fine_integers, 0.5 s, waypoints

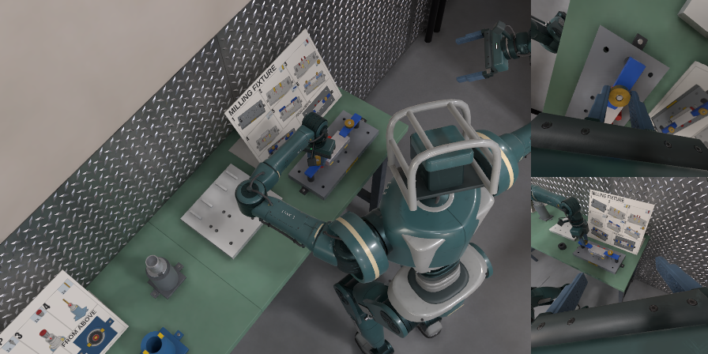R 317 -352 401, 61 60 -52, 77 -60 21, 110. L 440 69 95, 0 -1 -100, 83 56 0, 30. Base. Camera -376 571 1721, 46 -18 -87, -53 -84 -11
31666,-35212,40124,-22079,-12362,-13784,11000,44045,6900,9486,14728,27699,-70,3040,0,0,0

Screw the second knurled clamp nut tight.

31667,-35197,40099,-22079,-12362,-13783,11000,44041,6915,9486,14718,27714,-58,4040,-16,3,-1
